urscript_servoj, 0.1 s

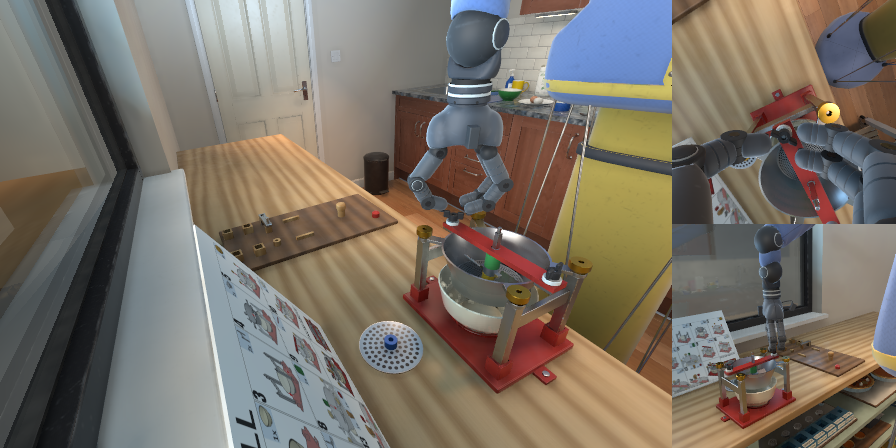R joints 102 25 -118 121 -65 -2 39, 597 -60 189, 0 0 -100, -81 59 0, 25, tips 0 -24 158, 15 23 160, -15 23 160. Torso joints 910. Base. Camera 1030 261 455, -44 -75 -49, -84 54 -6
servoj([1.7850, 0.4384, -2.0553, 2.1194, -1.1389, -0.0329, 0.6885])
rq_move(214)
set_thumb([0.000, -0.024, 0.158])
set_index([0.015, 0.023, 0.160])
set_middle([-0.015, 0.023, 0.160])
set_torso([0.910])
set_base([0.000, 0.000, 0.0000])

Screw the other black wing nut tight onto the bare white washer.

servoj([1.8095, 0.4213, -2.0893, 2.1230, -1.1099, -0.0322, 0.2503])
rq_move(213)
set_middle([-0.015, 0.023, 0.161])
set_base([0.000, 0.000, 0.0002])
